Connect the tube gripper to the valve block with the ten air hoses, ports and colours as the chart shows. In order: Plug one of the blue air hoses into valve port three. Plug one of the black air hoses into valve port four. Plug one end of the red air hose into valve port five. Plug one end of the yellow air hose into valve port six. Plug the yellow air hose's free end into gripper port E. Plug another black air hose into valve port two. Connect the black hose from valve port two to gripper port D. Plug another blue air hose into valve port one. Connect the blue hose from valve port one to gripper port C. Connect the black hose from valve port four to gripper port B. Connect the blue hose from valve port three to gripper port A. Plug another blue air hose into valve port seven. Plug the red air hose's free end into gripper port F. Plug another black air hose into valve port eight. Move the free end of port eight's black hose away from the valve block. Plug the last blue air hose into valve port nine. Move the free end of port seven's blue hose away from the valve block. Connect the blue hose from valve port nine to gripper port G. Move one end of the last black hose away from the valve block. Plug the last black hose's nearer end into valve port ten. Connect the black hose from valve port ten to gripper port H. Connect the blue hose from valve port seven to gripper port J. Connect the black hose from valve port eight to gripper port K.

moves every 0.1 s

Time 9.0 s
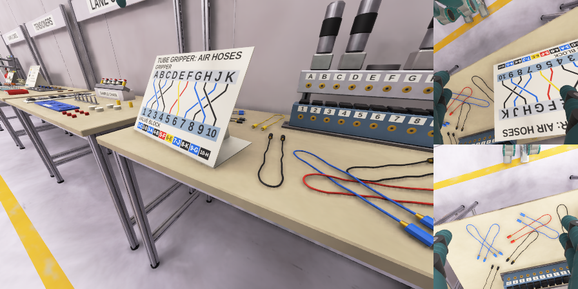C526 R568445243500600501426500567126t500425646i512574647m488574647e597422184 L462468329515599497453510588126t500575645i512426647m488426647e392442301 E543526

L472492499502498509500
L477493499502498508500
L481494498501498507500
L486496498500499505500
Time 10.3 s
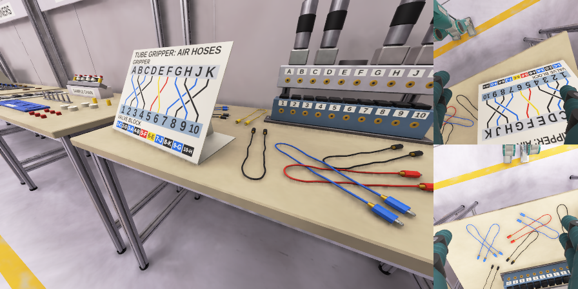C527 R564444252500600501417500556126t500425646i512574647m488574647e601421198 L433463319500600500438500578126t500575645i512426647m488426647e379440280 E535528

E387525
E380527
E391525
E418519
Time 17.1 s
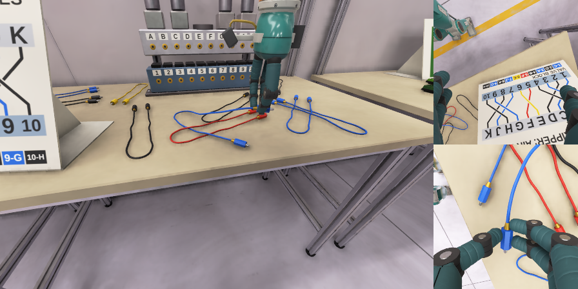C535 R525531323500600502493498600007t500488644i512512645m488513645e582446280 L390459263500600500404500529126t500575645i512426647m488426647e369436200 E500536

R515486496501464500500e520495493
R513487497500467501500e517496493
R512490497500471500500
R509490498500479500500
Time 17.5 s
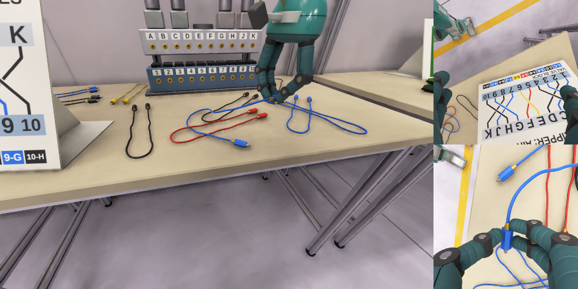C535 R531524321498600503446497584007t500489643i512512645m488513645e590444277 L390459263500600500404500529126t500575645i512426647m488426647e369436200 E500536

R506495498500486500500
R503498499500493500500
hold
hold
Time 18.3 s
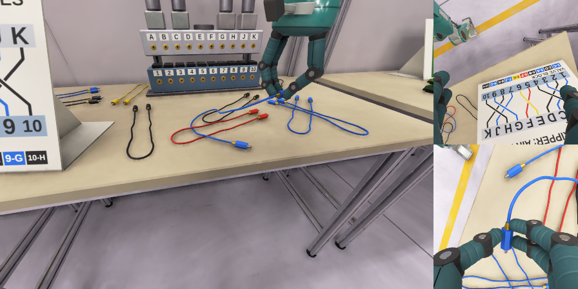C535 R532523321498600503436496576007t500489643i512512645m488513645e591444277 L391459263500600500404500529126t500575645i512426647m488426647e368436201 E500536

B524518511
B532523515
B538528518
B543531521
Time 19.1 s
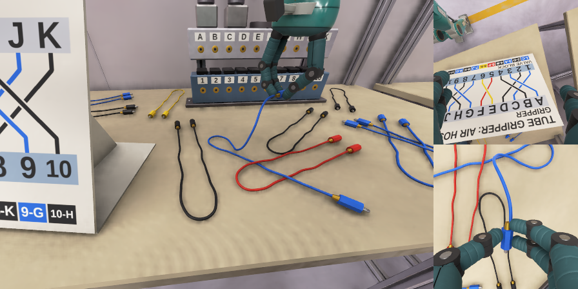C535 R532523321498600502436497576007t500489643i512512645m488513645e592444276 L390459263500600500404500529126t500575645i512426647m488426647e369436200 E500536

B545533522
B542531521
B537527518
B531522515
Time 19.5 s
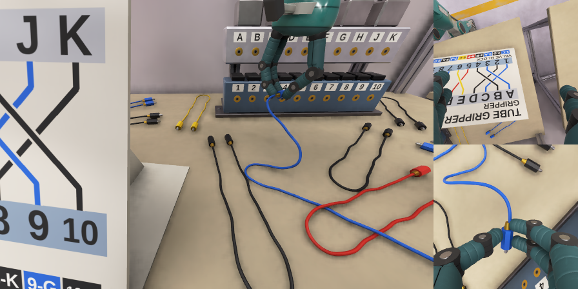C535 R532523321498600502436497576007t500489643i512512645m488513645e592444276 L390459263500600500404500529126t500575645i512426647m488426647e369436200 E500536

B524517511
B516512508
B507506504
hold
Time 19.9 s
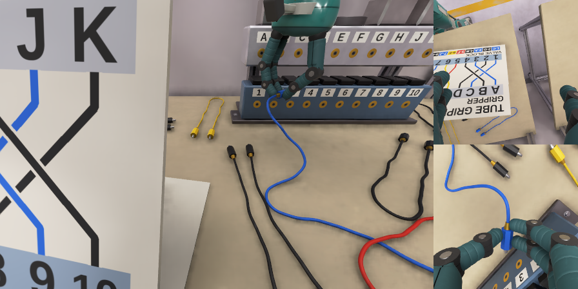C535 R533523321498600502436497577007t500489643i512512645m488513645e592444276 L390459263500600500404501529126t500575645i512426647m488426647e369436200 E500536

hold
hold
hold
hold
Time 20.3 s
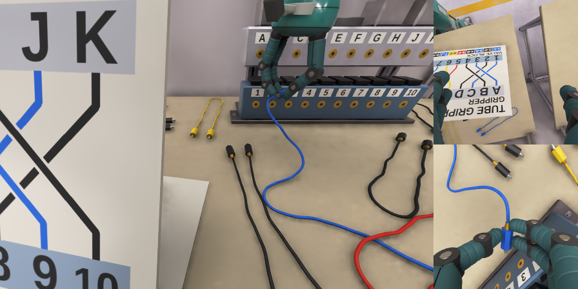C535 R532523321498600503436497576007t500489643i512512645m488513645e591444276 L390459263500600500404500529126t500575645i512426647m488426647e368436200 E500536

hold
hold
hold
hold
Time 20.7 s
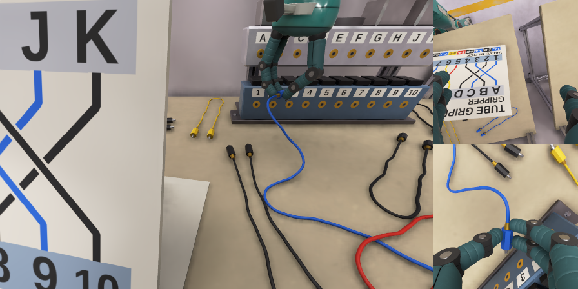C535 R532523321498600503436497576007t500489643i512512645m488513645e591444277 L390459263500600500404500529126t500575645i512426647m488426647e369436200 E500536

R500500500500495500500
R501500500500490500500
R505500499501483501500
R509500498501476501500
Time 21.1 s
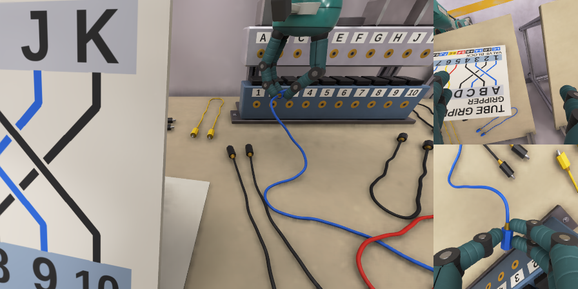C535 R533523321497600503425496566007t500489643i512512645m488513645e593445276 L390459263500600500404500529126t500575645i512426647m488426647e369436200 E500536

R512499496500472501500
R514499496500473501500e513501493
R512500497501478501500
R509499498501484500500
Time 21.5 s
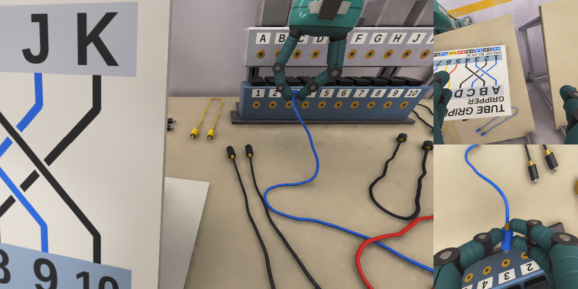C535 R539523319495600502406494533007t500489643i512512645m488513645e599446273 L390459263500600500404500529126t500575645i512426647m488426647e369436200 E500536

R509501498500485500500
R511501499500483501500
R513506501500480501500
R514510506500479501500
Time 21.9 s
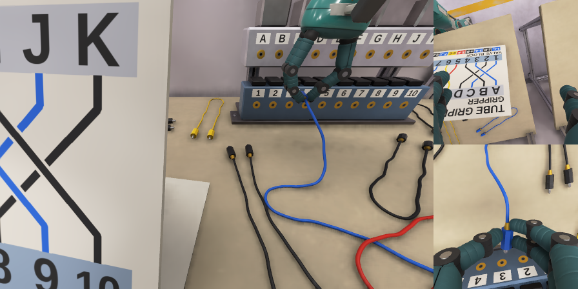C535 R544524319494600501400494506007t500489643i512512645m488513645e603448271 L390460263500600500404500529126t500575645i512426647m488426647e369436200 E500536

R511516513500484500500
R506521518500490500500e493512508
R502520516500495500500
R501514513
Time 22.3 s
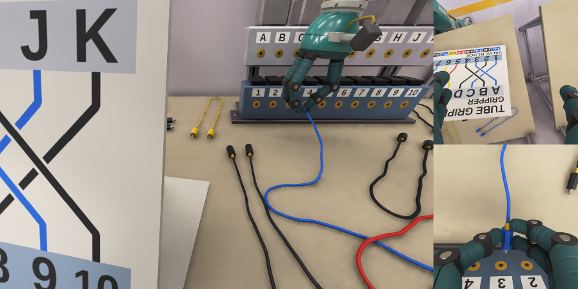C535 R547532325493600499401493489007t500489643i512512645m488513645e601453274 L390459263500600500404500529126t500575645i512426647m488426647e369436200 E500536

R501506507
hold
hold
hold
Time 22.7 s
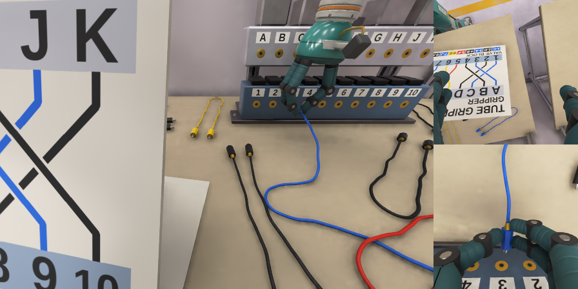C535 R547534327493600500401493489007t500489643i512512645m488513645e600454275 L390459263500600500404500529126t500575645i512426647m488426647e369436200 E500536

hold
R501502504
R502503507
R502504508
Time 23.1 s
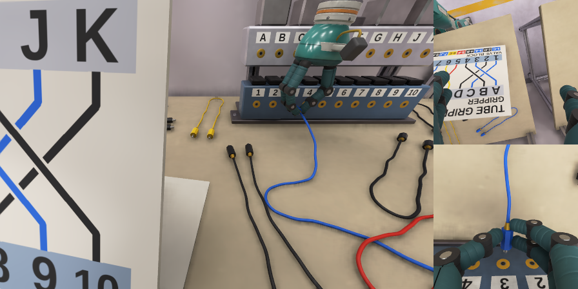C535 R547535329493600500401493489007t500489643i512512645m488513645e600455275 L390459263500600500404500529126t500575645i512426647m488426647e369436200 E500536

R502504507
R501503504
hold
hold
hold
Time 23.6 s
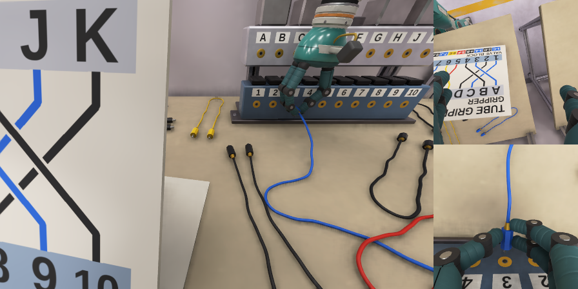C535 R548536331493600500401493489007t500489643i512512645m488513645e599456276 L390459263500600500404500529126t500575645i512426647m488426647e369436200 E500536

R500500503
R500501506499500500500
R500501507
R500500507
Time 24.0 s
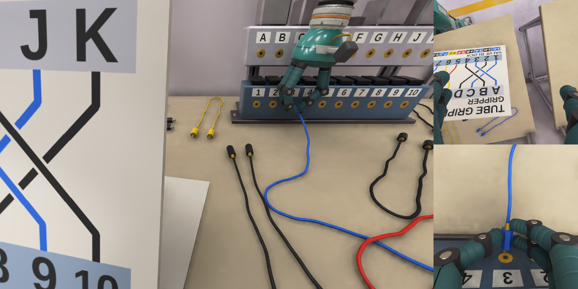C535 R548536333493600499401493489007t500489643i512512645m488513645e597457277 L390459263500600500404500529126t500575645i512426647m488426647e369436200 E500536

R500500507
R500500506
R500500506
R500500507t500512495i500489496m500488496
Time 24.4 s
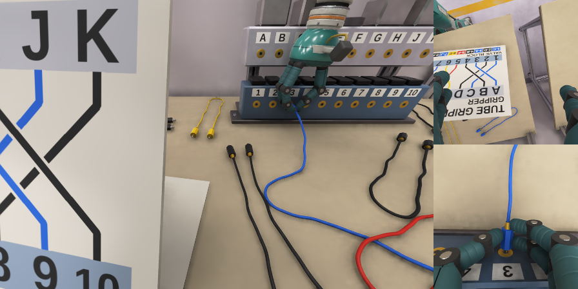C535 R548536335493600498401493489007t500489643i512512645m488513645e595458278 L390459263500600500404500529126t500575645i512426647m488426647e369436201 E500536

R501499508t500514493i500488495m500487495
R501499509
R501499511
R501499512
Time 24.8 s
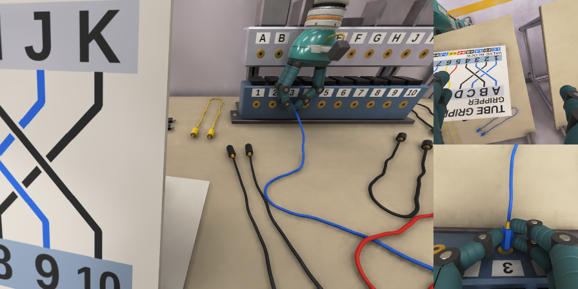C535 R548536337493600498401493489007t500489643i512513645m488513646e594459279 L390459263500600500404500529126t500575645i512426647m488426647e369436201 E500536

R502498514
R501499513
R501498512
R501497513
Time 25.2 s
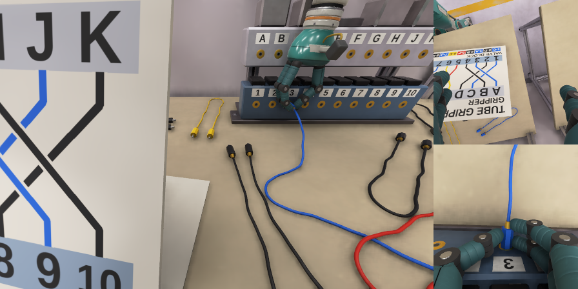C535 R548536338493600497401493488007t500489643i512513645m488513646e592460280 L390459263500600500404500529126t500575645i512426647m488426647e369436201 E500536

hold
hold
R501498508
R500499503
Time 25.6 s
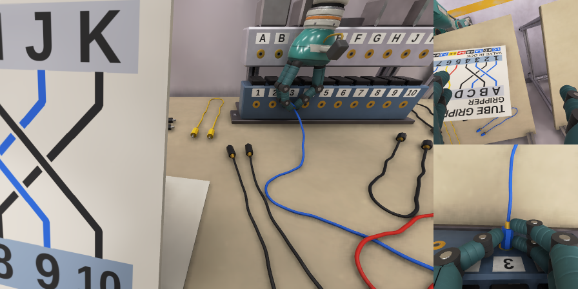C535 R548536337493600498401493488007t500489643i512512645m488513646e593460279 L390459263500600500404500529126t500575645i512426647m488426647e369436201 E500536

R500500500e504494497
R499500497t500514494
R499500497t500509496i500492497m500491496
Rt500499500i500501500m500499499
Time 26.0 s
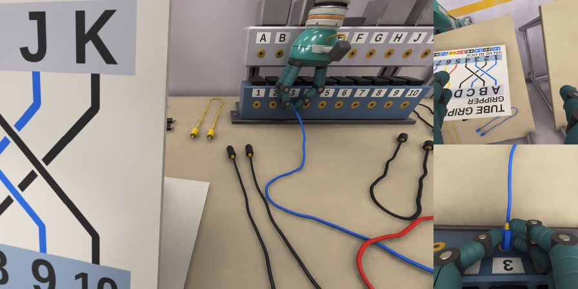C535 R548536336493600499401493489007t500488644i512512645m488513646e594458278 L390459263500600500404500529126t500575645i512426647m488426647e369436200 E500536

Rt500493502i500506501m500505501
Rt500492502i500507501m500506501
Rt500493502i500506501
Rt500497501i500503501
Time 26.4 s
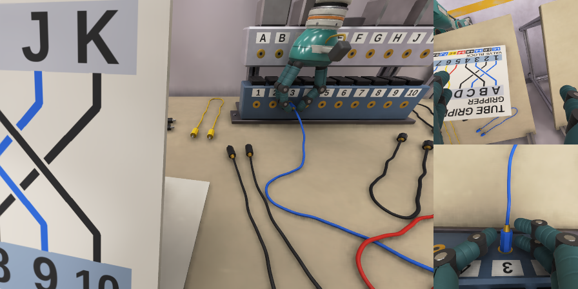C535 R548536336493600499401493489021t500480646i512518646m488518647e594458278 L390459263500600500404500529126t500575645i512426647m488426647e369436200 E500536

Rt500499500i500501500m500501500
R500498500
R500494495
R500490488
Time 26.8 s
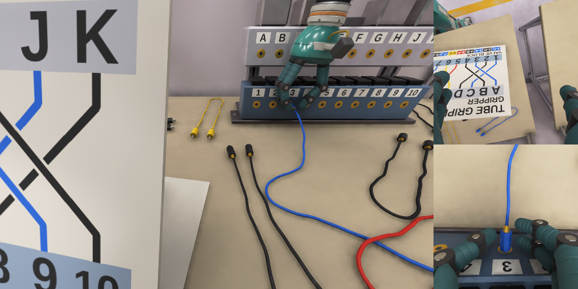C535 R548534334493600499401493489022t500480646i512519646m488519647e595457278 L390459263500600500404500529126t500575645i512426647m488426647e369436200 E500536

R497483480
R491479474500501500500
R479482473500503499500
R467490474499504498500t500498500i500502500m500502500e489486503
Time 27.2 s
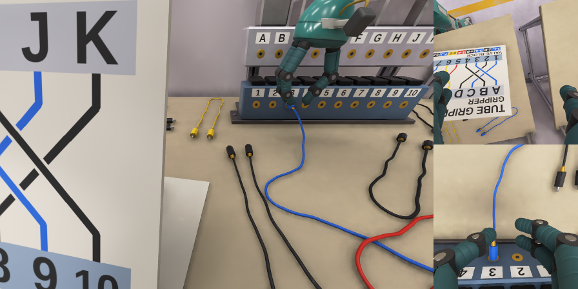C535 R541527323494600500401494492022t500480646i512519646m488519647e599451275 L390459263500600500404500529126t500575645i512426647m488426647e368436200 E500536

R458495477499505497500e478488509
R457497479500506497500e473492511
R465499484500505498500e476495509
R474499488500503499500
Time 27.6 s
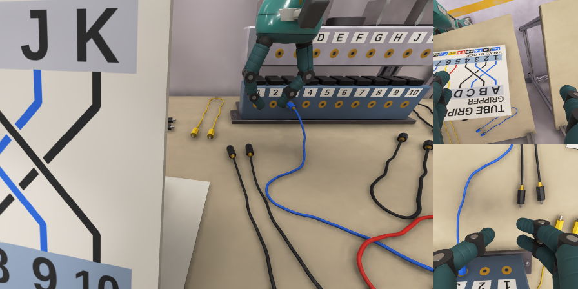C535 R525525315498600500400498499025t500478646i512521646m488521647e589447278 L390459263500600500404500529126t500575645i512426647m488426647e369436200 E500536

R483502492499502499500
R488504495499502499500t500499500i500501500m500501500
R490515496500502499500
R492524497
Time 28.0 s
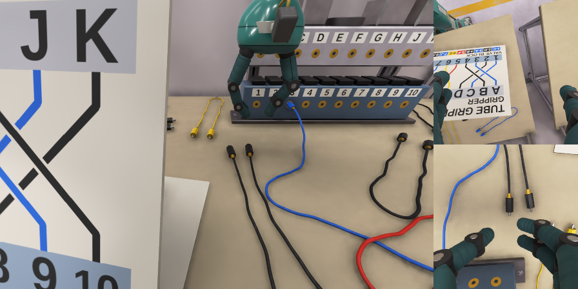C535 R519530312500600499400500502027t500477646i512521646m488521647e584448280 L390459263500600500404500529126t500575645i512426647m488426647e369436200 E500536

R496524498
R499518499
R500510499
hold
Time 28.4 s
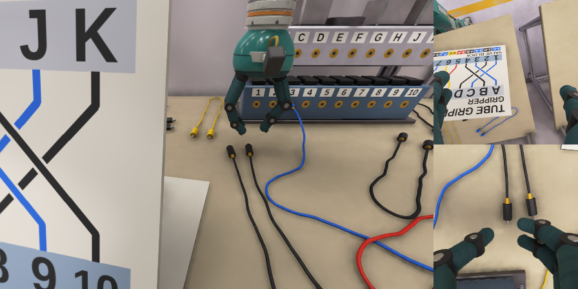C535 R519537312500600500400500502027t500477646i512522646m488522647e582453282 L390459263500600500404500529126t500575645i512426647m488426647e369436200 E500536

R500500500
hold
R500501500500501500500
R499505497
R499511492500501500500t500501500
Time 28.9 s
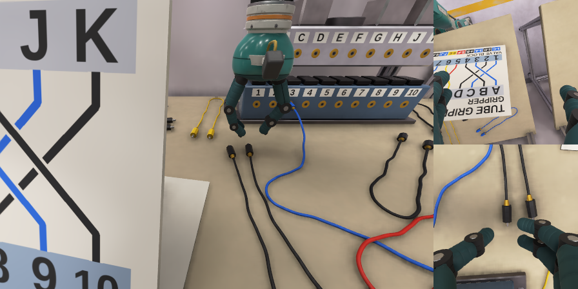C535 R518538311500600500400500503027t500477646i512522646m488522647e582453282 L390459263500600500404500529126t500575645i512426647m488426647e369436200 E500536

R498519489500501500500t500504499i500497499m500497499e497506501
R498524489500501500500t500504500i500497500m500497500e496508502
R498522493500501500500t500504499m500497500
R500517497t500509497i500493498m500492498
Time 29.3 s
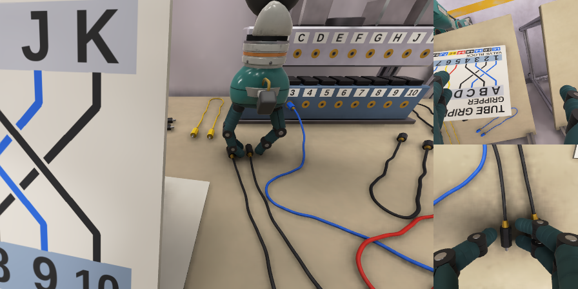C535 R517547307500600499400500505020t500482645i512518646m488518646e581457283 L390459263500600500404500529126t500575645i512426647m488426647e369436200 E500536

R500507501t500502500i500499500m500498500
Rt500498501m500501501
R502504500t500495502i500503502
Rt500501502i500498502m500498502
